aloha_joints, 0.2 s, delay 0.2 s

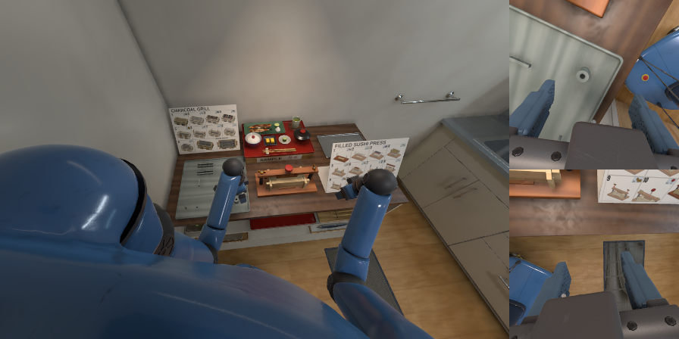R joints -4 15 118 0 -112 -36, 548 -179 1104, 36 3 -93, 62 -76 21, 64. L joints 7 -1 119 0 -111 -53, 430 255 992, 11 1 -99, -72 -69 -9, 94. Torso joints 800. Base. Head 24 54. Camera 96 30 1716, 54 24 -81, 41 -91 0
[0.116, -0.024, 2.074, 0.008, -1.938, -0.927, 1.00, -0.075, 0.265, 2.053, 0.006, -1.949, -0.635, 0.68, 0.800, 0.000, 0.000, 0.000, 0.420, 0.943]

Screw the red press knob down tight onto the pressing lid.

[0.134, -0.044, 2.088, 0.006, -1.933, -0.918, 1.00, -0.076, 0.265, 2.054, 0.005, -1.950, -0.635, 0.68, 0.800, 0.000, 0.000, 0.000, 0.419, 0.943]
